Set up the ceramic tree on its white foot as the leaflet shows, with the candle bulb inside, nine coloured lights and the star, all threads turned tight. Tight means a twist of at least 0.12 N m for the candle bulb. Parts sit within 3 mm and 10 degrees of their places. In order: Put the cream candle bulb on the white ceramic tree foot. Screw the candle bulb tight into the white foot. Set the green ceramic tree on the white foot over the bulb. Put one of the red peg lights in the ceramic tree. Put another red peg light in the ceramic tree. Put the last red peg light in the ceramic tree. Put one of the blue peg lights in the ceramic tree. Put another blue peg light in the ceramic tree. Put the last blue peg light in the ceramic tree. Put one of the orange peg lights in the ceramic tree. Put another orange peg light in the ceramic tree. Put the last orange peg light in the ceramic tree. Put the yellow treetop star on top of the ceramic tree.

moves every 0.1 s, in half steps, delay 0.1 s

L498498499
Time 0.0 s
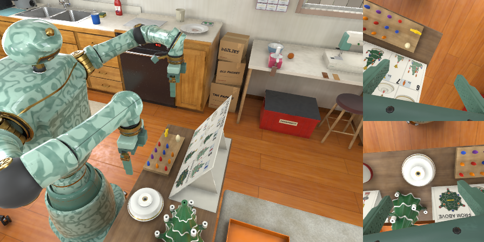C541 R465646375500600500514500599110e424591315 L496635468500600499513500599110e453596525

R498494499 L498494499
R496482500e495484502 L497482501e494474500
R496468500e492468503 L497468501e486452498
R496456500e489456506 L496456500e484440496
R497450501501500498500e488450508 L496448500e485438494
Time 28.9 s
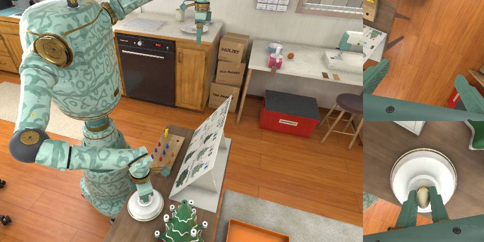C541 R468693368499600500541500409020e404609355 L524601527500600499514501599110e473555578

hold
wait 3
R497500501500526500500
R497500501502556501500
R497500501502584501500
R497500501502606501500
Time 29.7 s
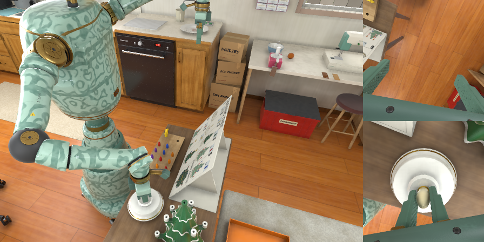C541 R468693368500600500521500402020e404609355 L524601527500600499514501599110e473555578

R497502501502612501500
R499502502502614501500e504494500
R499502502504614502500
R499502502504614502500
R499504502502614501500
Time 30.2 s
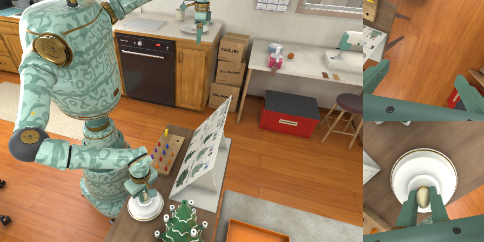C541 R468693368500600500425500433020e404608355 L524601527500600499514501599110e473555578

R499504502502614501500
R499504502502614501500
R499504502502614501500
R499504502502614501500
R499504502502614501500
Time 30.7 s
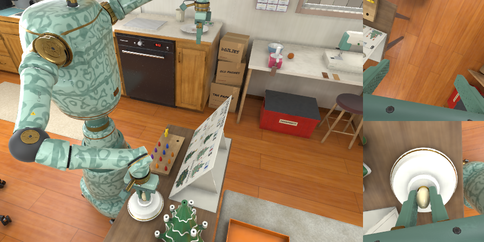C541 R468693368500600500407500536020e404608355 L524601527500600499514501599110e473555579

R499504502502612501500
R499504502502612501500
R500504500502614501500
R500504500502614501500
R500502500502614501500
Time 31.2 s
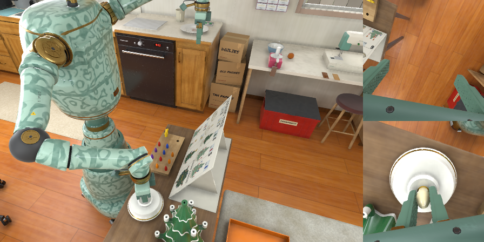C541 R468694368499600500488500599020e404608355 L524601527500600499514501599110e473555579

R500502500502614501500e505494498
R500502500502612501500
R500502500502612501500
R500502500502616501500
R498502499500616500500
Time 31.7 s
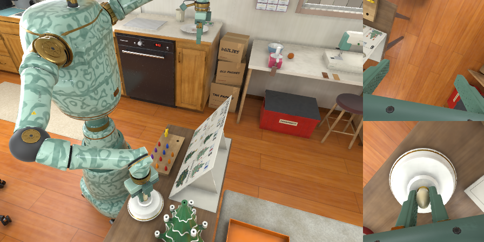C541 R468694368499600501582500557020e405607355 L524601527500600499514501599110e473555579

R497502501499616502505
R500502500502610501500
R500502500502588501500
R498502499501562498500
R498500499500534500500
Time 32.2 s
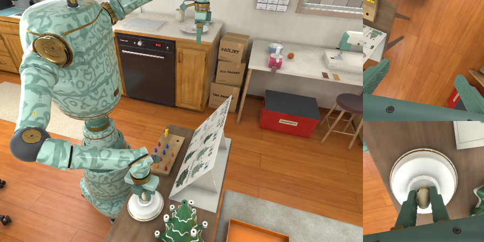C541 R468694368499600500592501462021e405608355 L524601527500600499514501599110e473555578

R498500499
hold
hold
hold
R498500499500502500490
hold
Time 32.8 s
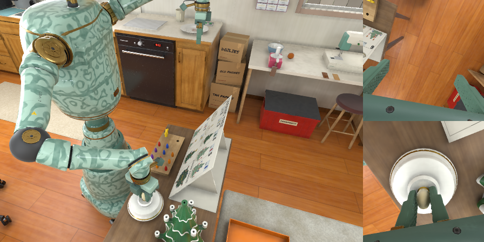C541 R468694368499600500586501449021e405608355 L524601527500600499514501599110e473555578

hold
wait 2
R498502499500506500500
R498504499500512500500
R498504499500518500500
R500504500500518500500
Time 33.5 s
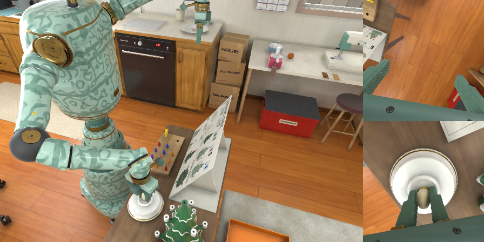C541 R468694368499600500584501446020e405608355 L524601527500600499514501599110e473555578

R500504500500512500500
hold
hold
R500504500500502500520
hold
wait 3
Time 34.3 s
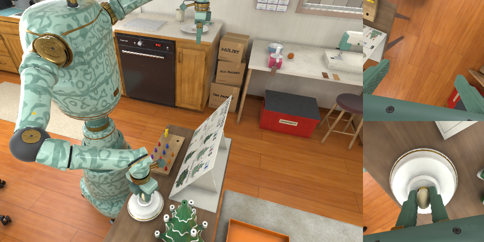C541 R468694368499600500580501440020e405608355 L524601527500600499514501599110e473555578

hold
hold
hold
R499480502
R499450502
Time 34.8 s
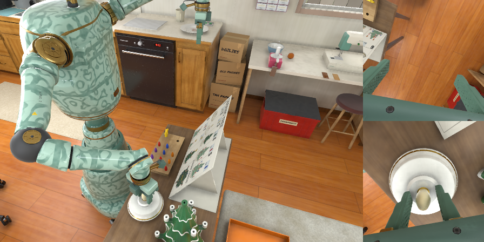C541 R468694368499600500579501439040e405608355 L524601527500600499514501599110e473555578

R505428493497492501500
R518424483494476504500
R529428475491460507500
R538436466486448507500
R544440460483442506500
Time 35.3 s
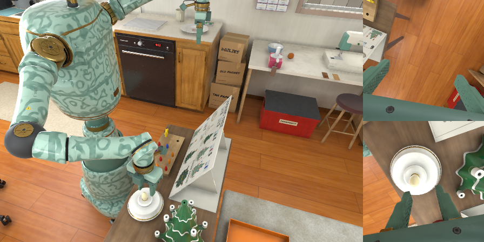C541 R473675364497600494591500459040e405602353 L524601527500600499514500599110e473555578

R550440458483442504500
R554434457482442501500
R557430456481440499500
R557426456482440497500
R557426454481442494500
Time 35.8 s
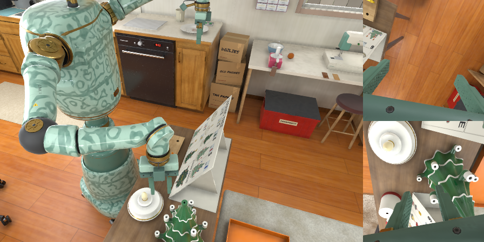C541 R488658352503598478599500515040e414600355 L524601527500600499514500599110e473555578

R557430456481442492500
R554440457481444492500
R545466464484454491500
R531502476490472494500
R517518485495486496500
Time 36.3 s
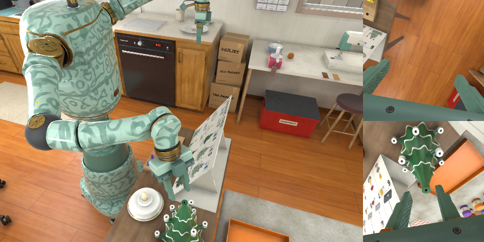C541 R502643341521593470580501559040e418597356 L524601527500600499514501599110e473555578

R507512494
hold
hold
hold
hold
R503512493
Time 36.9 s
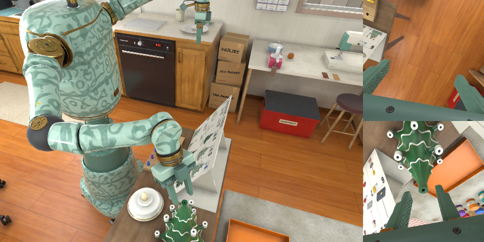C541 R504646339524592470578500563040e418599356 L524601527500600499514501599110e473555578

R509524484
R509524489
R504520495
R501514498
R501506498
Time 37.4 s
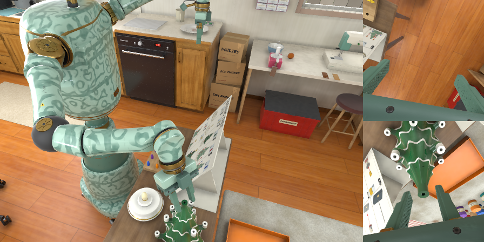C541 R505651337524592470578501562040e420601358 L524601527500600499514501599110e473555578

R500502500
hold
hold
R498498499500500500460
hold
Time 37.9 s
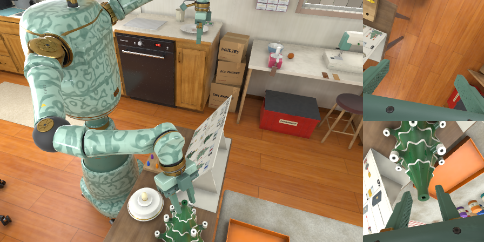C541 R505652337524592470578500562040e420601358 L524601527500600499514501599110e473555578

hold
hold
hold
R498492499
R497480501
R490454504501502498500
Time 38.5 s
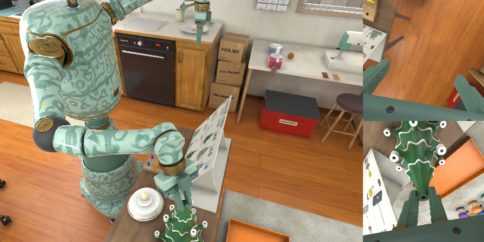C541 R505652337523592470578501562017e420601358 L524601527500600499514500599110e473555579

R479432509501506498500
R462424515498510499500
R446428521498514499500
R439436529501518498500
R437444537501518498500
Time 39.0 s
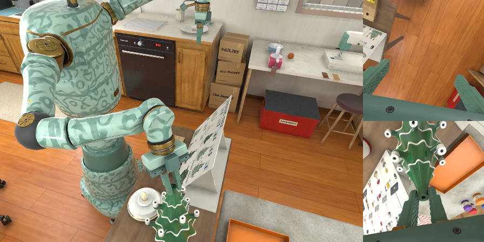C541 R496635340520592468583501555017e414595354 L524601527500600499514501599110e473555578

R437450543500518500500
R438456551500518500500
R441472560501516498500
R442490567500516500500
R447502567500514500500
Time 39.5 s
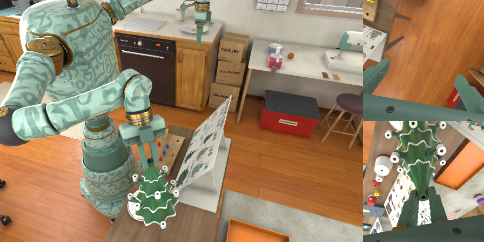C541 R479625354515592465591500541017e404588351 L524601527500600499514500599110e473555578

R454508561500510500500
R458510550502506501500
R467508534502504501500
R482502518
hold
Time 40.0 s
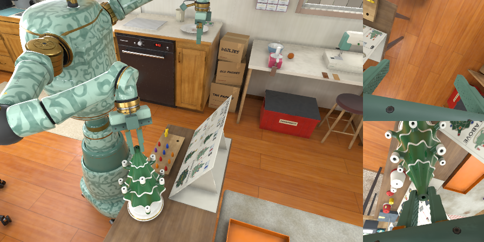C541 R469628367513592464594500534017e400587350 L524601527500600499514500599110e473555578

hold
R499496502
R497498501
R500508500500506500500
R503520499499512502500
R503534499
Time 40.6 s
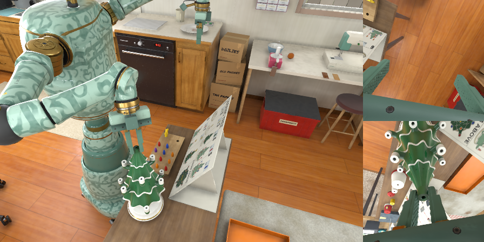C541 R469629367512592464595500532017e401587350 L524601527500600499514500599110e473555578

R500542500
R496538500
R495532502
R498524504
R499516502
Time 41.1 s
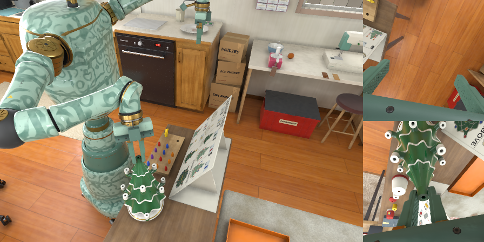C541 R469640366510592463596501529017e401590350 L524601527500600499514500599110e473555578

R498510499
R497508501
R497506501
R499506502502500501517
hold
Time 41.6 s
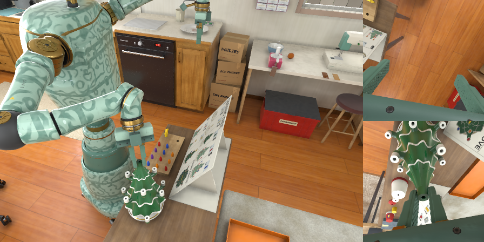C541 R469644366510592463596501529017e401591350 L524601527500600499514500599110e473555578

R497502501500500500500
hold
hold
hold
R497478512500498500500
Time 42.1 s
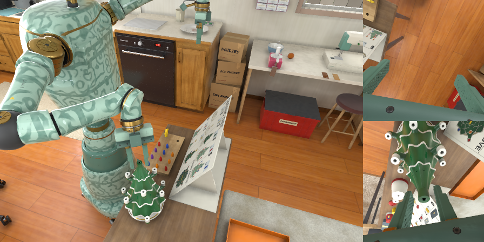C541 R469645367510593464596501529034e401591350 L524601527500600499514501599110e473555578

R497460524500494500493
R495480539498488499500
R494516552498480499500
R499552562498472499500
R504576571500466500500e526534511
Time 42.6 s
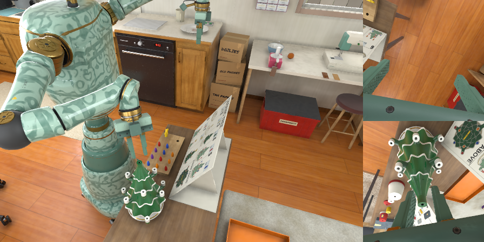C541 R468643376515592464591501541027e403592351 L524601527500600499514501599110e473555578

R510584575498464499500
R517582580499462497500
R522580584500460496500
R524578585498458495500
R525578588498458495500
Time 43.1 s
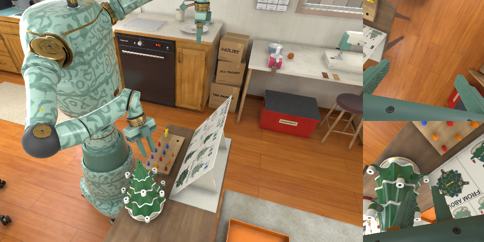C541 R473666398528591471571501570027e413605356 L524601527500600499514500599110e473555578

R525574588500458496500
R521574580500462496500
R519574566500468496500e522544537
R513564542499478497500
R510550519501488498500
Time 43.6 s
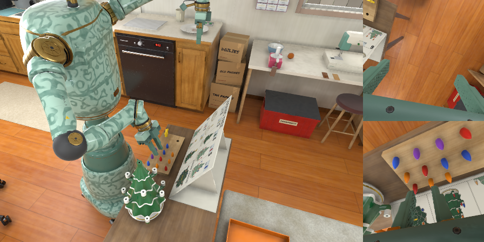C541 R479687419539590481544500590027e421621367 L524601527500600499514500599110e473555578

R504528506
R500508500
hold
hold
R505518493
R511534489
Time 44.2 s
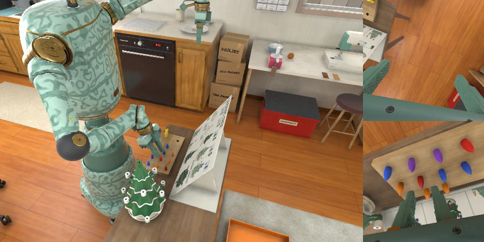C541 R479692420540590482541500591027e422624370 L524601527500600499514501599110e473555578

R507534492
R501528498
R498518499
R500510500500500500482
hold
